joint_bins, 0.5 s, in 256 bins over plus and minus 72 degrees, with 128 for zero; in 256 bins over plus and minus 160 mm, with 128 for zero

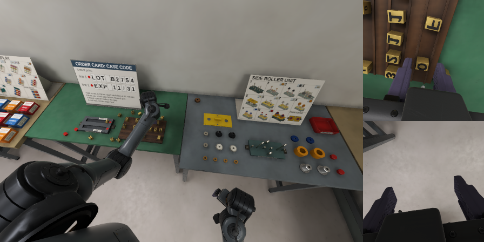R joints -1 10 -36 114 24 -109 13, 350 -100 922, 0 0 -100, 0 -100 0, 94. L joints 12 16 13 87 46 -107 66, 444 484 921, 0 0 -100, 80 60 0, 37. Torso joints 548. Base. Head 42 59. Camera 211 46 1666, 39 35 -85, 67 -74 0

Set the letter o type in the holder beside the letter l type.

128 128 128 128 128 128 128 255 129 124 131 122 130 135 128 100 128 128 128 128 128 128
